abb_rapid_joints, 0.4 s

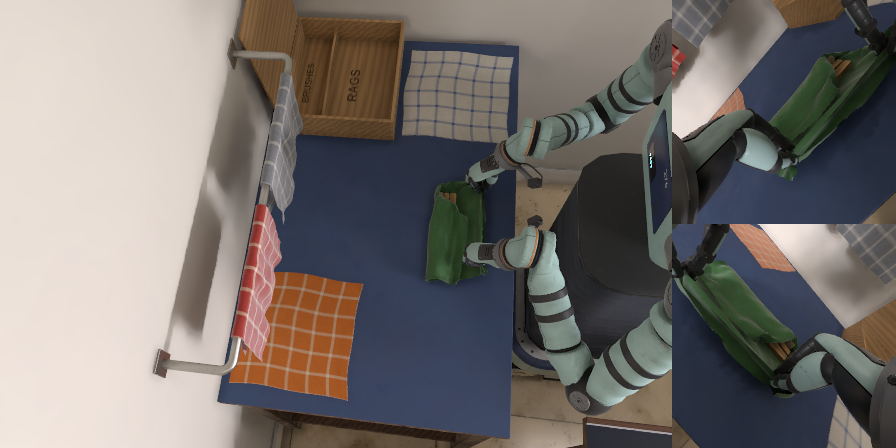R joints 14 12 -30 128 39 -118 70, 383 -83 44, -6 5 -100, 99 14 -5, 0, tips 12 33 105, 15 43 106, 4 41 105. L joints 25 29 -42 130 48 -118 93, 381 92 44, -5 -5 -100, -99 9 5, 0, tips 12 -31 105, 17 -42 105, 3 -41 104. Torso joints 237. Base. Camera 519 560 1364, 13 -37 -92, -99 -12 -9
T_ROB_R: MoveAbsJ [14.2,11.8,-30.1,128.3,39.2,-117.8,70.1], vmax, fine, tool0;
T_ROB_R: g_MoveTo 0.0;
T_ROB_R: Set_thumb [12.2,32.5,105.5];
T_ROB_R: Set_index [15.5,43.1,105.6];
T_ROB_R: Set_middle [3.9,41.1,105.3];
T_ROB_L: MoveAbsJ [24.6,28.7,-41.8,129.9,48.0,-117.6,93.0], vmax, fine, tool0;
T_ROB_L: g_MoveTo 0.0;
T_ROB_L: Set_thumb [11.9,-31.1,104.8];
T_ROB_L: Set_index [16.8,-42.3,105.4];
T_ROB_L: Set_middle [3.4,-41.2,104.5];
Set_torso [236.6];
Set_base [0.0,0.0,0.0];

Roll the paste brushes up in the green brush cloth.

T_ROB_R: MoveAbsJ [15.4,12.4,-30.3,128.6,41.0,-119.8,71.9], vmax, fine, tool0;
T_ROB_R: Set_thumb [14.2,50.7,98.5];
T_ROB_R: Set_index [16.1,31.5,101.5];
T_ROB_R: Set_middle [4.1,36.2,102.9];
T_ROB_L: MoveAbsJ [25.0,28.4,-40.9,130.2,49.8,-119.2,93.3], vmax, fine, tool0;
T_ROB_L: g_MoveTo 0.1;
T_ROB_L: Set_thumb [13.8,-46.4,99.4];
T_ROB_L: Set_index [16.4,-30.7,100.4];
T_ROB_L: Set_middle [3.8,-38.8,103.5];
Set_base [0.0,0.1,0.0];
